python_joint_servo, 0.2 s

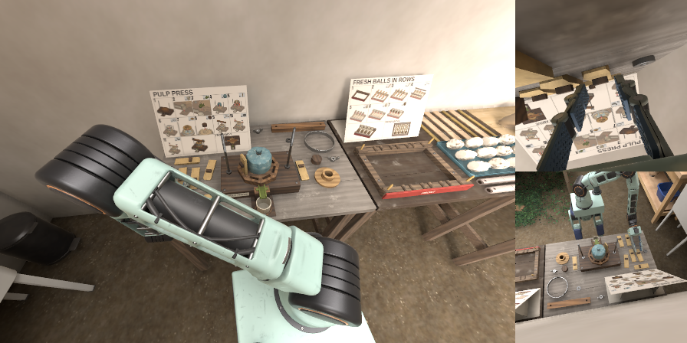R joints -63 56 -5 113 -116 57 -8, 505 356 33, 91 0 -40, 0 100 0, 43. Torso joints 338. Base. Camera -5 121 669, 62 -12 -78, -19 -98 0
arm.servo_j([-1.098, 0.985, -0.090, 1.971, -2.019, 1.001, -0.146])
arm.gripper.move(0.043)
torso.move(0.338)
base.move(0.000, 0.000, 0.000)

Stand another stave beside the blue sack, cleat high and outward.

arm.servo_j([-1.096, 1.015, -0.088, 1.957, -2.029, 1.008, -0.128])
